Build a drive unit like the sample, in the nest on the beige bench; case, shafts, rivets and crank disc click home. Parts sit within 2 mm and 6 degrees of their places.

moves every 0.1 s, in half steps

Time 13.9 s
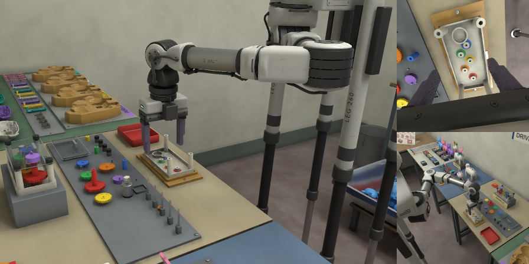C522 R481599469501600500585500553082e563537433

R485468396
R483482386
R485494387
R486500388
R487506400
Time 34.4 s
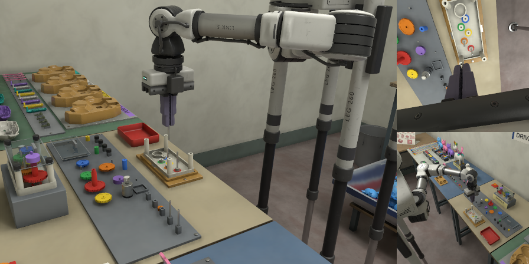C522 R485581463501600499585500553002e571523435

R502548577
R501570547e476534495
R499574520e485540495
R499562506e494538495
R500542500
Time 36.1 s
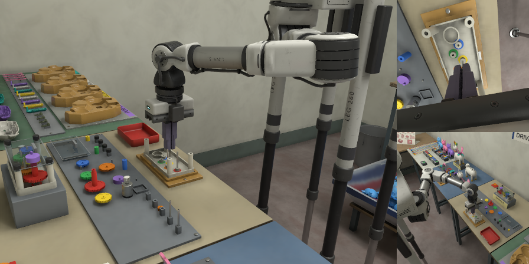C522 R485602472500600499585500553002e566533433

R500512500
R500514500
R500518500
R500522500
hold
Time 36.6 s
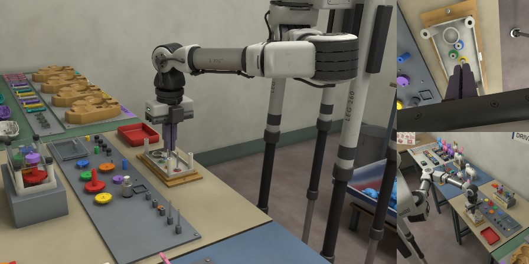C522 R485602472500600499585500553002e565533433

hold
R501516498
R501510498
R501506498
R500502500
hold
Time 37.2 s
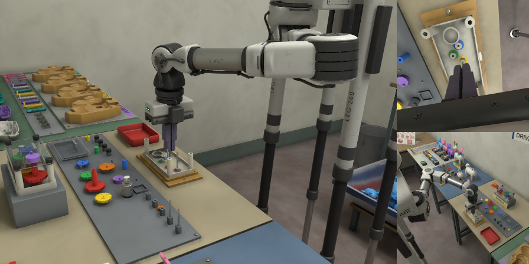C522 R485602472501600499585500553002e565533433

hold
R500500500500500500514
hold
hold
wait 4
R500490500
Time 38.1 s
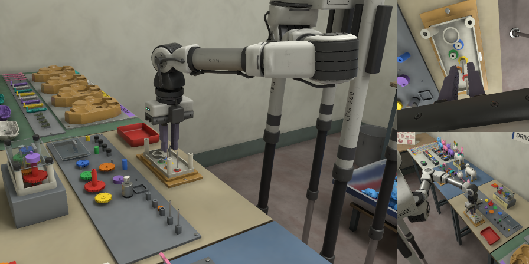C522 R485602472501600499585500553016e565533433

R501476498
R502454492
R503442477
R503452444
R504476411
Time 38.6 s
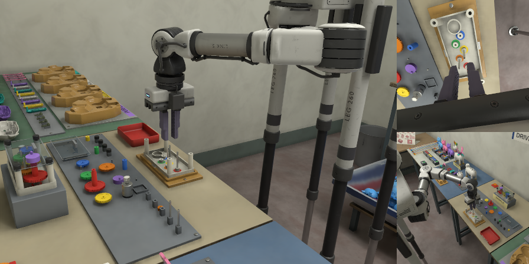C522 R485592467500600499585500553016e569528434

R507496392
R509504388
R509508388
R506510389
R506512389
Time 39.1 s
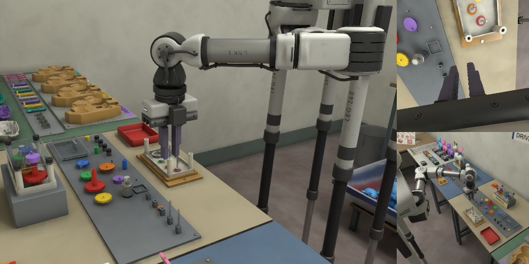C522 R488593439501600500585499553016e577530434

R506512389
R508514394
R506514402
R505516418
R503514435
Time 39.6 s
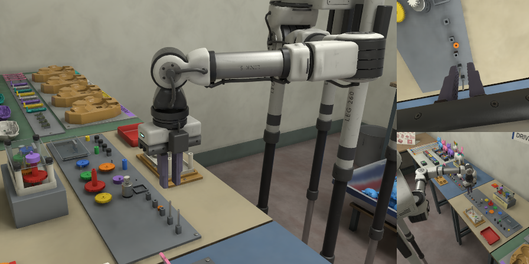C522 R490596415501600500585499553016e578533434

R502514461
R500514482
R500510496
hold
hold
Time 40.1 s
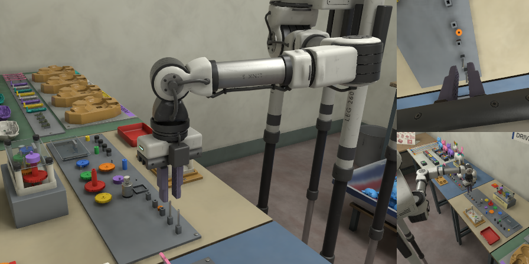C522 R491599409501600500585499553016e577534434

hold
R500512500
R500524500500498500500
R500528500
R500520500
R500510500
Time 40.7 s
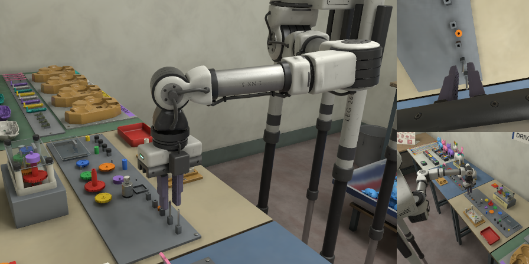C522 R491604409501600500585499553016e577536434

hold
hold
hold
R500500500500500500484
hold
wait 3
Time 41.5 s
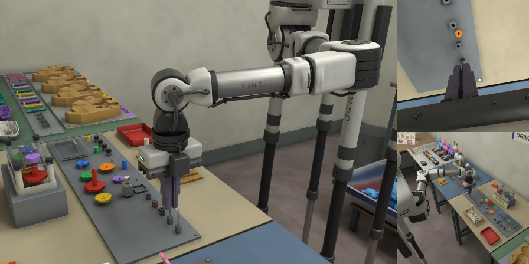C522 R491604409501600500585499553003e577537434

hold
R500494500
R500484500
R500462500
R499438502
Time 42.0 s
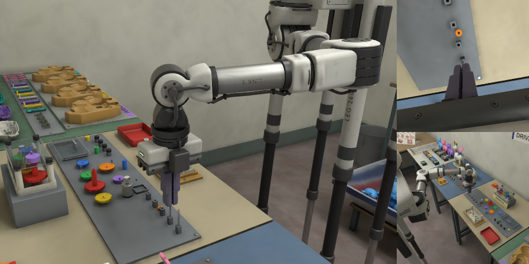C522 R491601409501600500585499553002e577535434

R496428521
R491432554
R487450585
R485468602
R484484608
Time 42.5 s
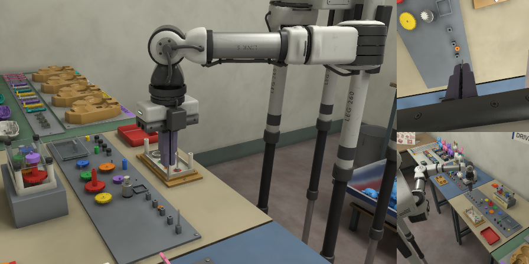C522 R488586423501600499585499553002e577526435

R483490610
R483498610
R483504610500502500500
R484510608
R484516608
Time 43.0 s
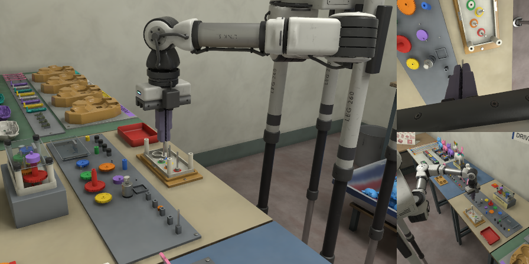C522 R483586451501600499585500553002e572524435

R485524602
R486534596
R489542577
R493546555e469532496
R496542530502500501500e481530497
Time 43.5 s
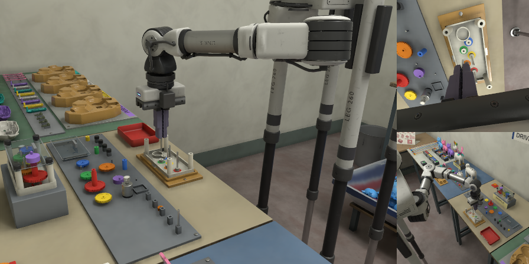C522 R480594472501600498585500553002e561526434

R498532513
R499518502
R500508500
hold
hold
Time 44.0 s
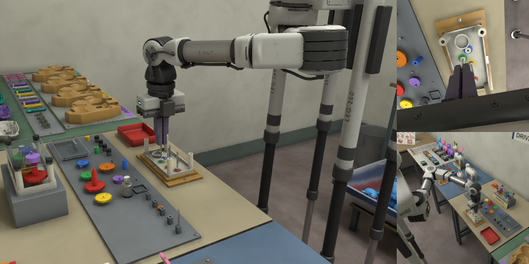C522 R480599473500600499585500553002e560529434

hold
R500502500
R498506499
R500510500
R500512500
R500512500
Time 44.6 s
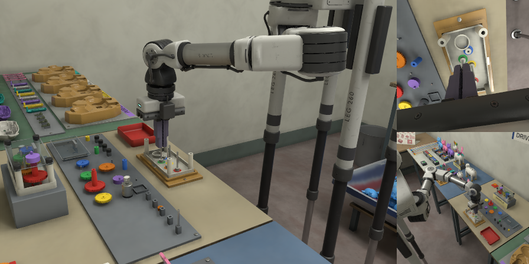C522 R479601473500600499585500553002e560530434

R500512500
R500512500
R500514500
R500518500
R500522500
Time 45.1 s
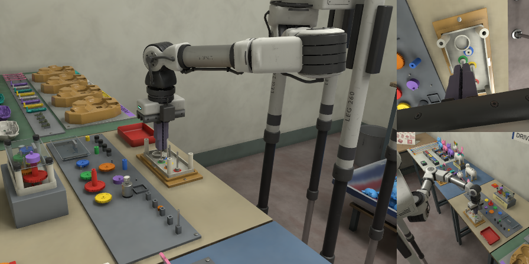C522 R479602473500600499585501553002e559531434

R500522500
hold
R500516500
R500510500
R500506500
R500504500
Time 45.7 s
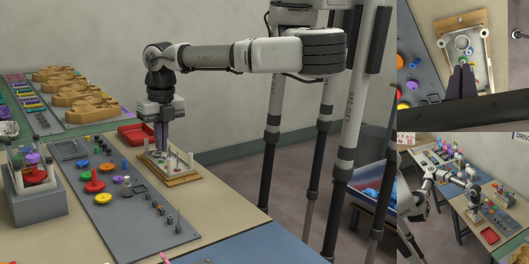C522 R479602473500600499585500553002e559531434

R500502500
hold
hold
R500502500500500500514
hold
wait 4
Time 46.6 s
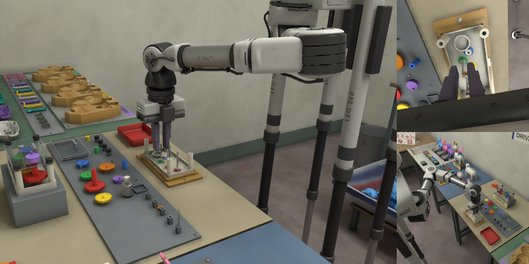C522 R479602473500600499585500553016e559531434

R500494500
R500484500
R501464498
R501440494
R505442471
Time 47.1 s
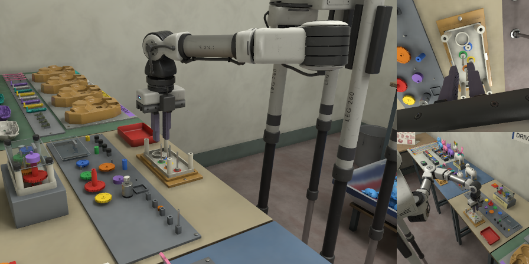C522 R480594472500600499585500553016e560527434

R513466433500502500500
R519492402501504498500
R521502390
R521506390500504500500
R521508390
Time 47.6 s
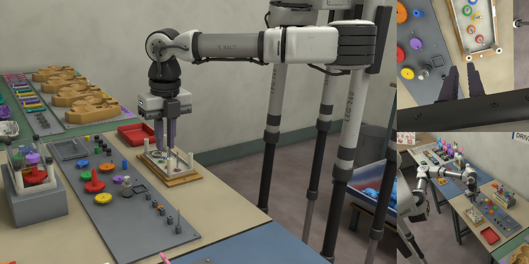C522 R485592448501600500587499550016e572527434

R521510390498504499500
R521510390498504499500
R521510390500504500500
R521510390500504500500
R521512394
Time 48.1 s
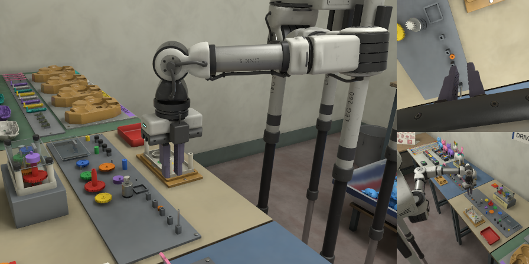C522 R491595421501600501588499547016e579530435

R519514400497504501500
R518512411
R515512425
R510512449498502499500
R503514472
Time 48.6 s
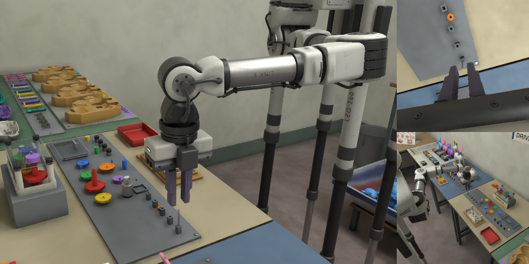C522 R495598403501600500589499545016e579532434

R501512489
hold
hold
hold
R500512500
R500524500
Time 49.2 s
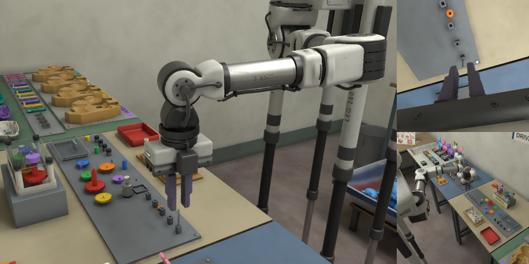C522 R495600402501600500589499545016e579533434

R500528500502500501500
R500520500
R500512500
hold
hold
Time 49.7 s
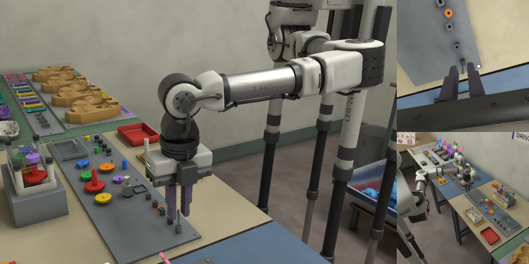C522 R495604402501600500589499545016e579536434

hold
R500500500500500500484
hold
hold
hold
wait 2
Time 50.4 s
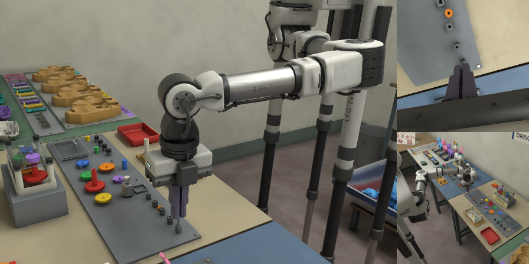C522 R495604402501600500589499545002e579536434

R500494500
R500482500
R500460500
R501436503
R496422521
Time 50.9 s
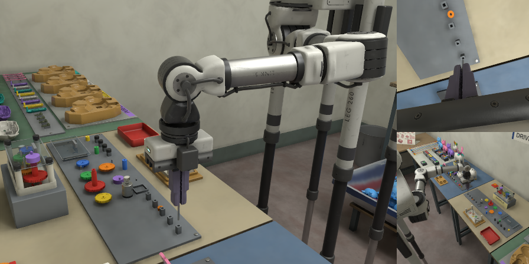C522 R495595402501600500589499545002e579532434

R492424552
R486438582
R482450598
R481462605
R482468607
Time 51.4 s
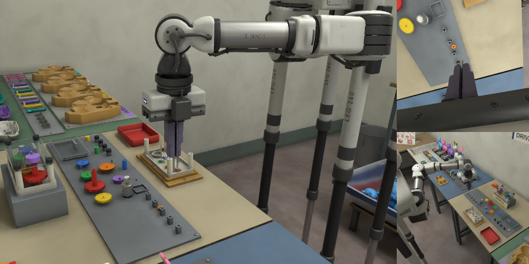C522 R491581424501600500589500545002e580523436

R482474607
R481478609
R481484611
R481490611
R481496609
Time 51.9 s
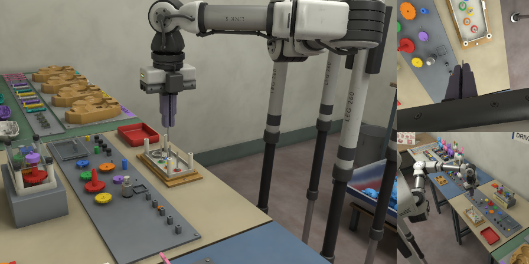C522 R486576451500600499589500545002e575517436

R481504609
R481516609
R483530606
R486550587
R491572563
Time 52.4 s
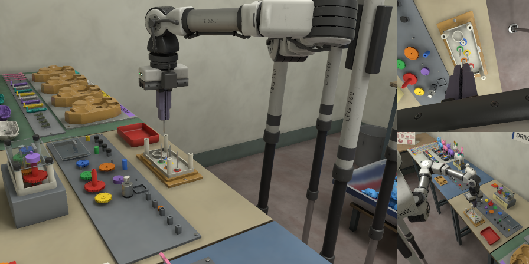C522 R481584475500600499589500545002e563516436

R494578535
R496572516
R498554504
R500538500
R501520498
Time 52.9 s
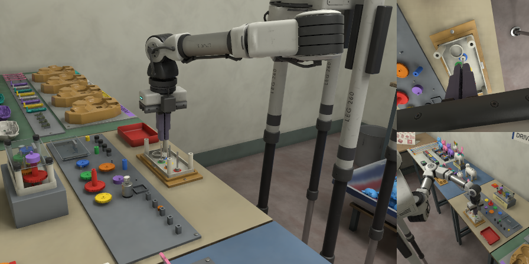C522 R480599479500600499589500545002e557523435

hold
hold
hold
R500502500
R500506500
R500510500
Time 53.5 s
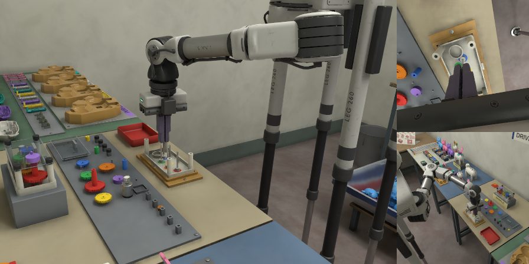C522 R480600479500600499589500545002e557524435

R500512500
R500514500
R500512500
R500512500
R500512500
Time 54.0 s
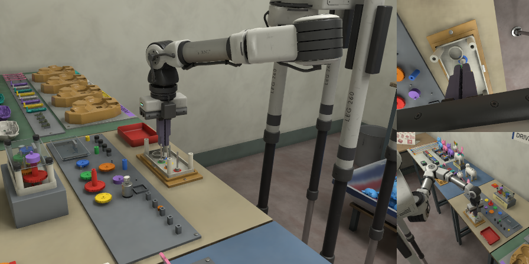C522 R480602479500600499589500545002e557525435

R500518500
R500522500
R500522500
hold
R500516500
